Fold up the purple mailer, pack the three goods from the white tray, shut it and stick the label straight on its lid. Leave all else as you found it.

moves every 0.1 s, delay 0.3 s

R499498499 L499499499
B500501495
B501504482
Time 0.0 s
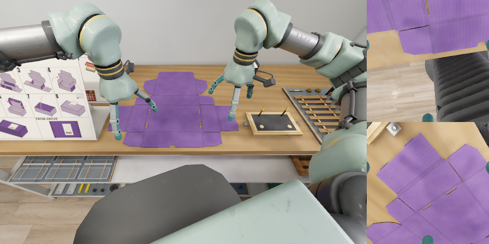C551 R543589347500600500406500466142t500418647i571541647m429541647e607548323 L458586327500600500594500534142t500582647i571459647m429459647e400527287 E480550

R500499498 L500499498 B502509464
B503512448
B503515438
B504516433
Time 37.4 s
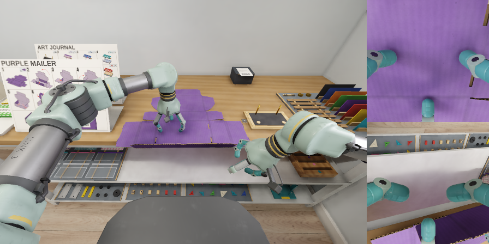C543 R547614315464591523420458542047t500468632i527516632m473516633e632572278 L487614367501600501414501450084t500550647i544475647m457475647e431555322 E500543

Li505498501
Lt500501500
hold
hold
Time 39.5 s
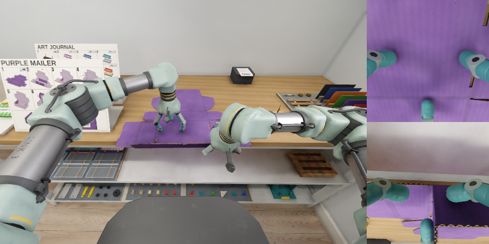C543 R533610335500590544411479541047t500468632i528516632m472515632e603563310 L487614366501600500414501450085t500550646i544475646m456474646e432555322 E500543

R499500499
hold
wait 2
R493499500498500500500t500508500i493496500m507496500 Lm499497502
R487498501495501500500t500511500i490494500m510494500
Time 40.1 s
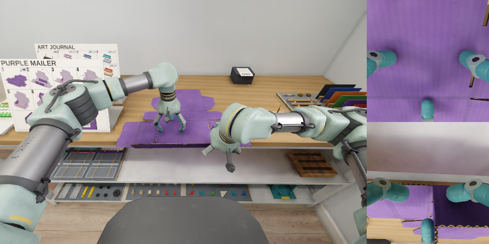C543 R533610335500590544411479541048t500468632i528516632m472516633e603563310 L487614366501600500414501450085t500550646i544475646m456474646e432555322 E500543

R482497502494501500500i490494500m510494499
R481497503493501500500i496498500m506498499 Lt500502501
R481497503494501501500t500503500i501502500m506498499e483499509
R482497502494501501500m501501500e481498509 Lm498497501
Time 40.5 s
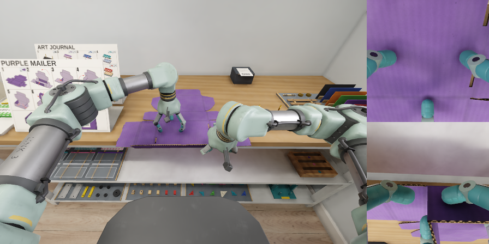C543 R531610335500591541412481543032t500477633i521512633m477512633e601562311 L487614366501600501414501450085t500551646i544475646m457475647e431555322 E500543

R481497502494501501500t500502498i494498498m505499498e483499508
R482498502494501500500t500506494i486492492m512495492e483499508 Lt500502500m498496500
R487497502496501500500t500511492i480489487m518491487 Li506497501
Rt500507496i488494492m512494492
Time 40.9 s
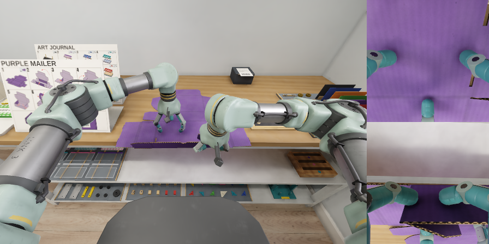C543 R524609336499594534412483545028t500479633i520511633m481509633e595560314 L487614366500600501414501450085t500551647i544475646m457475647e431554322 E500543

Rt500502499i494499497m507498497
Lt500502500
Ri496502499m507499497
Rt500505499i493501498m509497496
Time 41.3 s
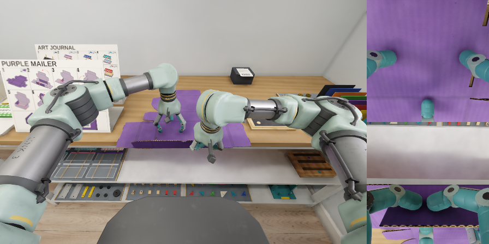C543 R521610336500596529413485547011t500484629i510502627m487505629e590560317 L487615366501600501413501450085t500551647i544475646m456474647e432555322 E500543

Rt500504500i495502500m508498498
R500496499t500502500i497501500m505499499 Lm498497500
R501479495498500500500t500500499i499500499m502499499
R505460491497500500500t500498499i501500499m500500499 Li506498501
R518450488497499500500t500497499i502501499m498501498 Lm498497501
R533455491497498500500t500496500i503502500m497502499e532470483
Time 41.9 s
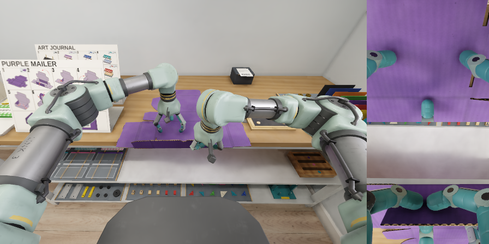C543 R521608335500596529413486547011t500485630i510502629m487506631e590558316 L487615366501600500413501450085t500551647i544475646m456475646e432555322 E500543

R540466509497495502500t500490501i511508502m491506501
R538474530497491505500t500487504i514511504m488508503 Lm498498501
R534479546497489506500i513510504m490507503
R530483548497488506500i508507502m494505502
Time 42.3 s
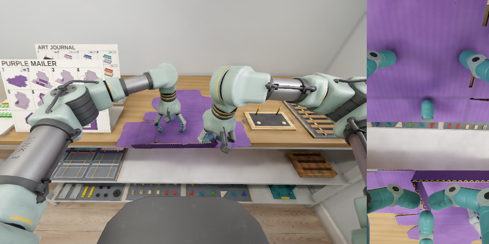C543 R528593332499597526412487546016t500481630i512503628m485507629e596546314 L487615366501600500413501450085t500550646i544474646m456474646e432555322 E500543

R520489534499492504500t500498501i504504501m497503501 Lt500501500
R509495516t500499500
R502498504501499500500t500500499
R499499500
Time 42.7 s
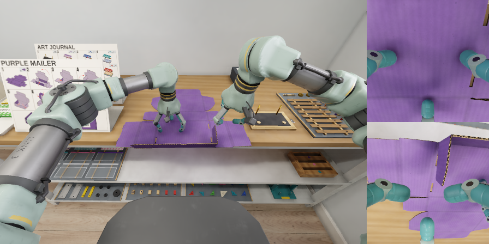C543 R540585349488597521408481534045t500469633i526515632m474515632e607551307 L487614366501600501413501450085t500551646i544475646m456475646e431554322 E500543

hold
R500500503 L499508498t500496500i499501501m503501501
R503506520501497502500e495517503 L497490499500502501500t500488495i490506494m510506494
R506513539501494504500e489530507 L492472502501503499500t500488494
R508521551502492505500 L477467512505507496500t500489492i490506492m510506492
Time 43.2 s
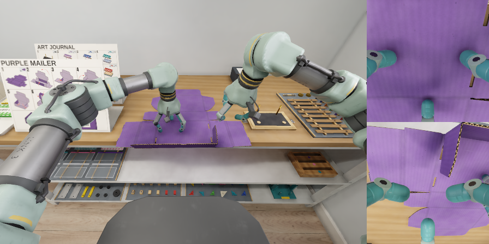C543 R541585350487597521408481533046t500469632i527516632m473515632e607551307 L487614366501600501413501450085t500551646i544475646m456475646e431555322 E500543

R507525553504493504500 L462476521509510492500t500494493i495503494m505503494
R505527552505493504500 L450490527512513490500i496502494m504503494
R503529551505494504500 L447498530514513489500i496502495m504502495
R504532544504495503500 L447501531515514490500t500499499i497502496m503502496
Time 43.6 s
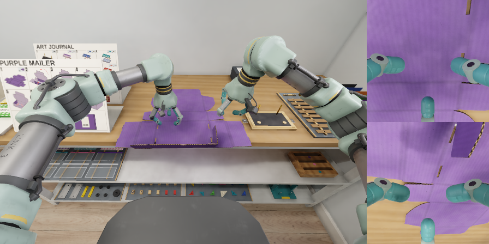C543 R543590363481596521407476526046t500469632i527516632m473515632e604559308 L482607368503600504411505455058t500537639i532481639m468481639e428551320 E500543

R504535535503497502500 L451504529514513491500t500499499i498501498
R502537523503498501500 L462512522512510493500t500498497
R500535514 L475521514508506495500t500496499i496502498m504502498
R500524506 L489519506t500492499i489506495m511506495
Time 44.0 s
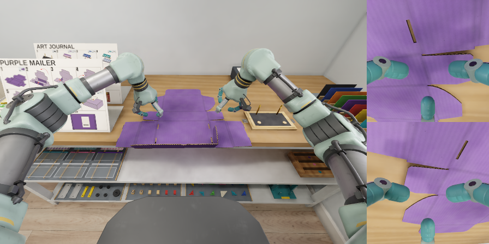C543 R545603382475594523406470518046t500469632i527516632m473515632e595572312 L463606381520596520406525475049t500534635i528484633m473484633e409560314 E500543

L496510502t500499499i501500500m499499500
Lm496498502
L500499498
hold
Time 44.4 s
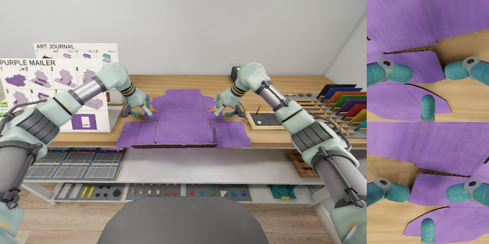C543 R545613386474593525406470516046t500469632i527516632m473515632e592578311 L457612385525594525406530482036t500528633i522487630m479488630e404566311 E500543

hold
hold
L501499499
R501498498
hold
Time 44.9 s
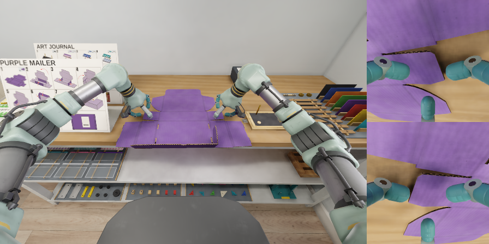C543 R545613386474593525406470516046t500469632i527516632m473515632e592578311 L456613385525593525406530482047t500531632i527485632m473485633e404566311 E500543

hold
R500498499
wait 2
R499504499 L501504498
R499510499 L502510498
R498512499 L503511498
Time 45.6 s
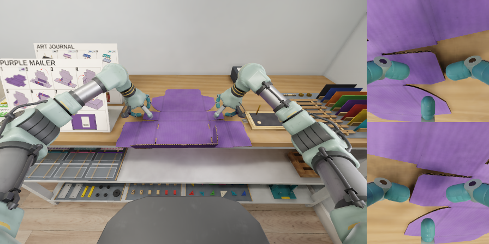C543 R545613386474593525406470516046t500469632i527516632m473515632e593578311 L456613385525594525406530482047t500531632i527485632m473485633e404566311 E500543

R497507499 L504507499
R494502499 L506502499
R492501498500500501500 L508501499501501499500
R494499498501498507500 L506499498502502493500
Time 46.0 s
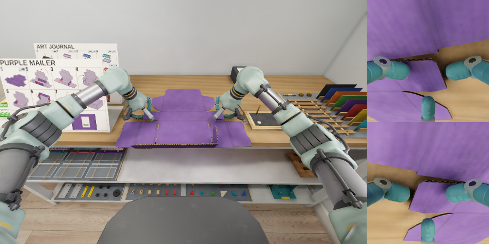C543 R545616386474593525406470517046t500469632i527516632m473515632e592580311 L457616385525594525406530482047t500531632i527485632m473485633e405568311 E500543

R497496498502497513500 L503496498503503487500
R499494498504496518500e510518489 L500494497504503482500
R500493498504496520500e509520488 L500493497505504480500
R501493497505496521500e510521486 L499493497505504479500t500499501
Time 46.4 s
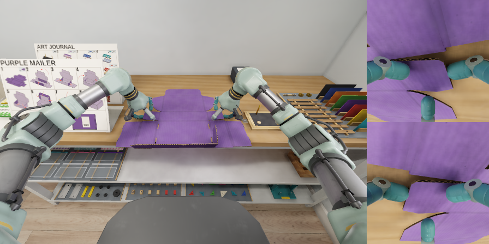C543 R543615386469591526408464515047t500467632i527516632m473515632e593581311 L459615385531591526408536484048t500533632i527485632m473485633e404570310 E500543

R501492497505496521500 L499492498505504479500t500498501
R499491497504497517500 L501491498504503483500
R496489498503498512500 L504489498503502488500
R492487499 L507487498502501493500
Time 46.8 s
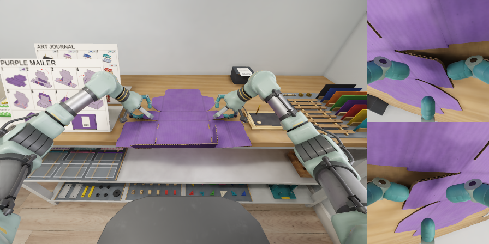C543 R543612386450582528417446509047t500468632i527516632m473515632e596586307 L459612385550582529417554490047t500532633i527485632m473485633e399574306 E500543

R491486499501499503500t500501500 L509486498
R489484498 L511484498t500500499
R488483498 L513483499
R483482499500501498500t500501500 L517482500500500503500
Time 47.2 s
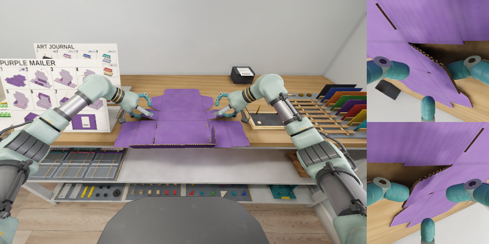C543 R541608385439573529424435505047t500468632i527516632m473515632e598589304 L461608384561573530425565494047t500531633i527485632m473485633e396577303 E500543

R478484499499502494500 L522483500499499506500
R471488500498502490500 L528488500497498510500
R467493499497502487500 L534494500496497513500
R465499500497502487500 L536499500497497513500
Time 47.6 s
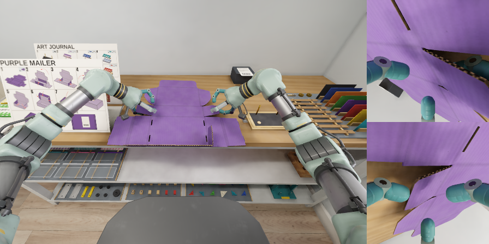C543 R535603385441575529423437506047t500468633i527516632m473515632e596585307 L466603385559575530423563493047t500532633i527485632m473485633e398574306 E500543

R465503499497502490500 L536503500498498511500
R466509499498502494500 L534508499t500499500
R468514498 L533513499
R473519498 L529519499t500498500
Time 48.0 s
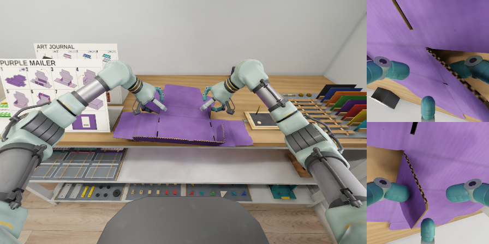C543 R525602385452583528415448510047t500468633i527516632m473515632e589580312 L477602385548583529415552489047t500532633i527485632m473485633e406569311 E500543

R479522498 L526522498
R488515499t500500501 L521516498t500491498
R496508499 Lt500487496
Rt500499502 L509499497t500485495
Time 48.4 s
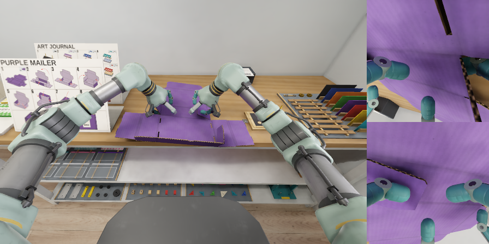C543 R514608385456585527413451511046t500469633i527516632m473515632e581581315 L486608385544585528413548488053t500540636i527485632m473485633e415569315 E500543

L507498497t500486496
Lt500486496
Rt500498502 Lt500488501i504497506m495497506
L506498498t500492508i507496509m493496509
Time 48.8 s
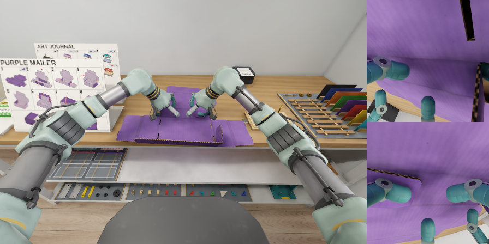C543 R512610385456586528413452511045t500470632i527516632m473515632e578583315 L488611385543585529413548488050t500537635i527485632m473485633e417571316 E500543

L503497498t500495508
L502497498t500496505
L502496498t500495500
Rt500497502 L502497498t500493497
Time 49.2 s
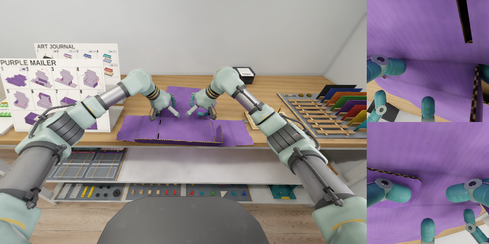C543 R512610385456586528413452511045t500470633i527516632m473515632e578583315 L488612385544585529413548488061t500538643i534481640m466481641e417572315 E500543

L500497499t500493495
L495497499t500494495
Rt500496502 L489496499t500491493
L482496500
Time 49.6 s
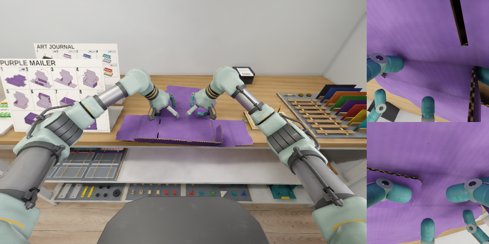C543 R512610385456585528413452511045t500471632i527516632m473515632e578582315 L487611385544585529414549488062t500538644i535480641m466480642e416572315 E500543

L477496500t500493495
Rt500495502 L474496501t500497498
L473496501t500500499
L481496501t500502501
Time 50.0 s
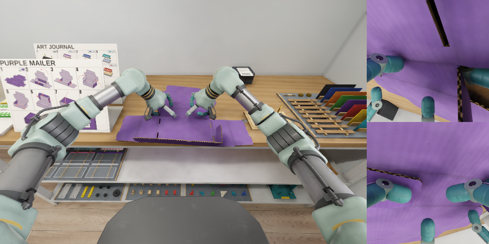C543 R512610385456585528413452511045t500471632i527516632m473515632e578582315 L483610385545585529414549488058t500532638i535480641m466480642e413572314 E500543

Rt500497502 Lt500502501
Lt500502501
Lt500502501
hold
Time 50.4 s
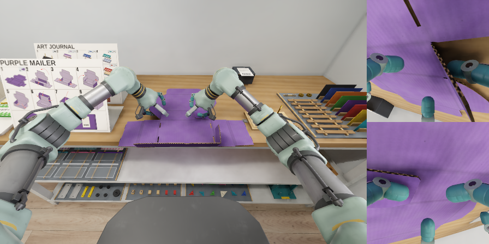C543 R512611385456585527413452511047t500467634i527516632m473515632e578583315 L475610386545585529414549488059t500533638i535480641m466480642e409571312 E500543

Rt500500501 Lt500503502
Lt500504502
hold
hold
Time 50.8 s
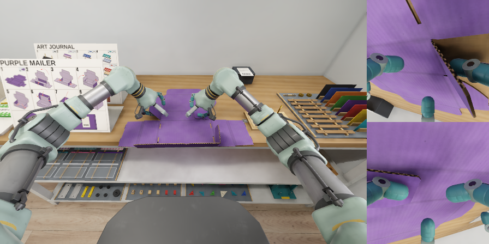C543 R512611385456585527413451511048t500467634i527516632m473515632e578583315 L474610386545585529414549488061t500536639i535480641m466480642e408571312 E500543

hold
hold
R500501499 L491499497501502495500t500497498i495502494m504502494
R500502499 L481497496502505489500t500494493
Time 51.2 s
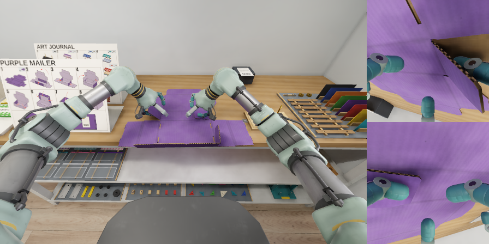C543 R512611385456585527413451511047t500467635i527516632m473515632e578583315 L474610386544585529414549488063t500539641i535480641m466480642e408571312 E500543

R500504499 L474491496504505485500t500495494i496502494m504502494
R499505499t500499500 L476484498504504485500i497502496m503502496
L485485499503502489500
Rt500499501 L495489499501501495500t500499499m502501498
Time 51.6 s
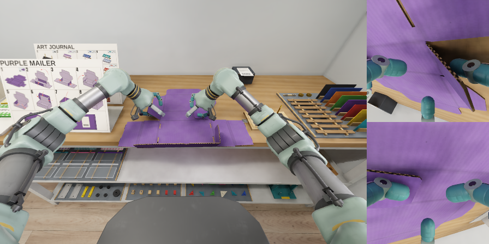C543 R512611385456585528413451511047t500468634i527516632m473515632e578583315 L470609385554579528419558493053t500534636i529483635m470483636e403574309 E500543

L508491500500500501500t500498498
Rt500499501 L518489500499499506500t500498500i498501499m502501499
L527489500498499510500t500496501i493504497m507504497
L530492500497498512500t500493499i488507495m511506495e526478519
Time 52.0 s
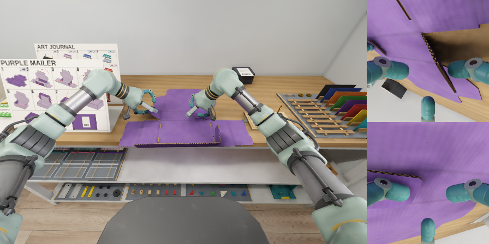C543 R512612386457586528413452511046t500469634i527516632m473515632e578583315 L466605385562573529424565496049t500533634i528484633m472484633e399576306 E500543

L531497501497498512500t500500499i502499501m498499501e529478519
L528500501498497511500t500503499e529484517
L519501500499498507500t500504499m493496503e522492512
Lt500502499e511496506
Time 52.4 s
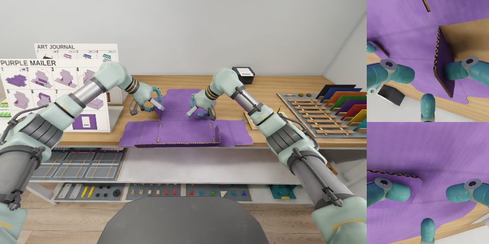C543 R512612386457586528413452512046t500469634i527516632m473515632e578583316 L476602386551582528417555492034t500528633i520488630m480488630e407568312 E500543

R499504499 L502500499500500501500t500501498
Lt500500499
Rt500498501
hold
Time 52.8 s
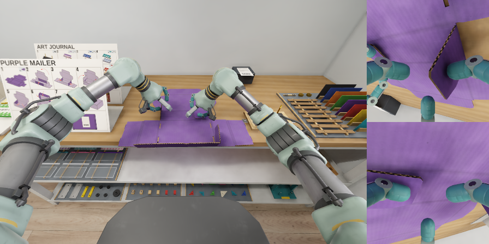C543 R512611385457586528413452512046t500469634i527516632m473515632e577583316 L480602386545585528413549490047t500533632i527484633m473485633e411566315 E500543

Lt500499500
L505500500t500498500
L513502500
L521507500t500498500
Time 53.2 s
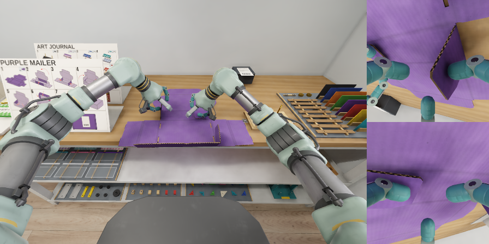C543 R512611385457586528413452512046t500469634i527516632m473515632e578583316 L481602386545585528413549490048t500533632i527484633m473484633e412565315 E500543

Rt500498501 L524512499
L523517499
L520520499
Rt500497501 L515518500t500499501
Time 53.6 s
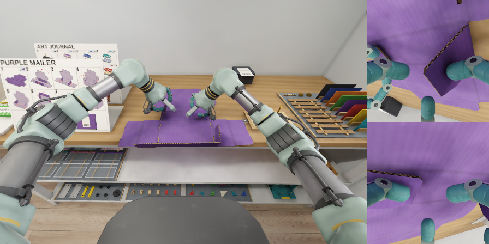C543 R512611386457586528413452512046t500469634i527516632m473515632e578583316 L486605386545585528413549490047t500532632i527484633m473484633e416566316 E500543

L508511500
hold
Lt500500501
hold
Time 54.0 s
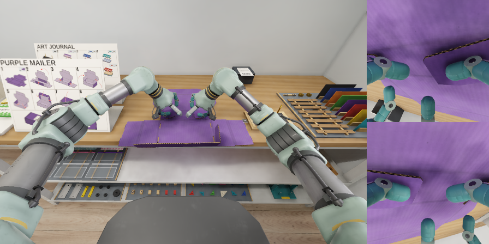C543 R512611385457586528413452512046t500469634i527516632m473515632e578583316 L492611386545585528413549490046t500531632i527484633m473484633e419569317 E500543

Lt500501501
hold
L500501499t500501501
L500502499t500501501
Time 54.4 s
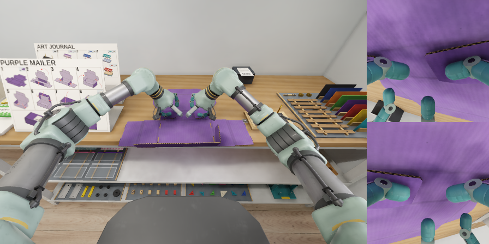C543 R512611386457586528413452511046t500469634i527516632m473515632e578583316 L492611386545585528413549490046t500531633i527484633m473484633e420570317 E500543

R498504498 L499503498
R497504496 L497503497
R495504493 L496502495t500502501
R493504491 L495502493
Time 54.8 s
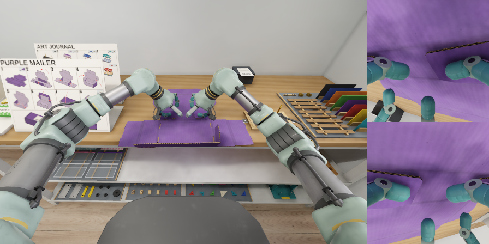C543 R512611386457586528413452511046t500469634i527516632m473515632e578583316 L492611386545585528413549491046t500531634i527484633m473484633e420570317 E500543

R494504491500500502500 L495502494
Lt500503501
Rt500499501
hold
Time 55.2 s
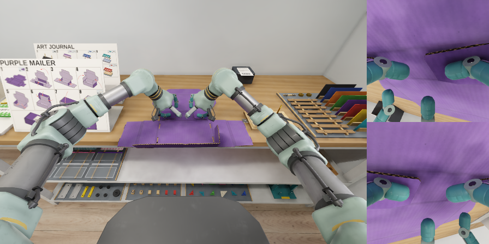C543 R511611384457586528413452511047t500468634i527516632m473515632e578583315 L491612385544585528413548491046t500530634i527484633m473484633e418570317 E500543

Lt500504501
Rt500499501
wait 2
R503483493t500499501 L499492484t500508508i508496510m492495510
R510462487 L499484470498499500500t500523515i513492513m487492513
R521444482 L499481463494496504500t500528514i512493510m488493510
R529442478t500501498 L499486466489492509500t500524507i509495505m491495505
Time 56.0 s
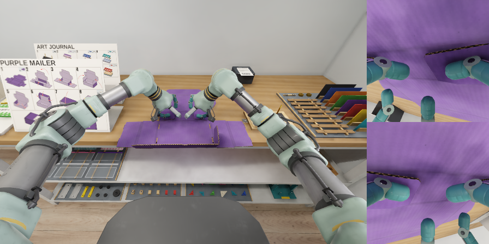C543 R511611383456586528413452510047t500468634i527516632m473515632e578584315 L491612385544585528413548491046t500531634i527484633m473484633e417570316 E500543

R536448477 L500493475486489513500t500516501i505497502
R541455477499499501500e535476490 L500497483485488515500t500497498
R546471472497496503500e539489483 L500501488485487516500t500491497
R549487467495493505500 L499503489486487516500t500490498
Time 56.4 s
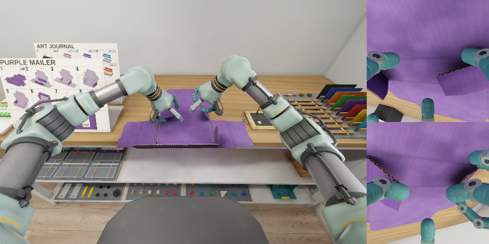C543 R517596378456585528413451511047t500468634i527516632m473515632e587575315 L490607374539589524412544484085t500557650i541476646m459476645e413565315 E500543

R551503463494491506500 L499505490487487517500
R551511461493490507500 L499508490488487517500
R551516461493490508500 L499511492491490513500
R550517461493490509500 L499513494494493509500
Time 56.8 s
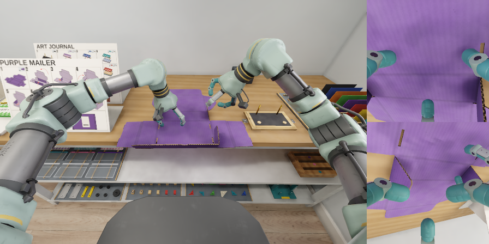C543 R532585368452584524415449509046t500469633i527516632m473516632e601570309 L489608368519597512409522464086t500552647i544475647m457475646e422555319 E500543

R550516461494490509500 L498513497
R548517462494491509500 L499513498
R541524469495492507500e522515466 L499512499
R531532477496494505500 L499511499
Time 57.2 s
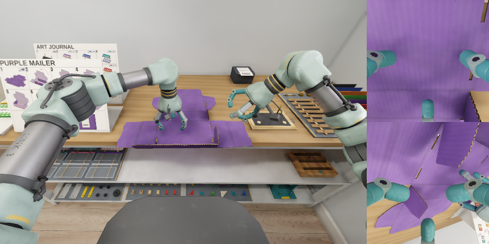C543 R550590354442581512419441504046t500469633i527516632m473516632e617574295 L488611365501600501413502451085t500551647i544475647m457475646e432551321 E500543

R519540488 L498511499
R511544495 L498511499
R505546499 Lm500499501
R503543500
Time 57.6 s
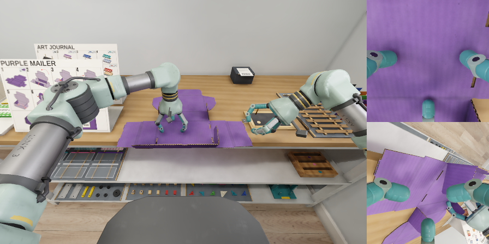C543 R565598343434575501425434500046t500469633i527516632m473516632e627580282 L488614366500600501414501450085t500551647i543475646m456475646e433553322 E500543

R502529500500500500500
Lm500498501
R500502500 Li501499501
Li501499502
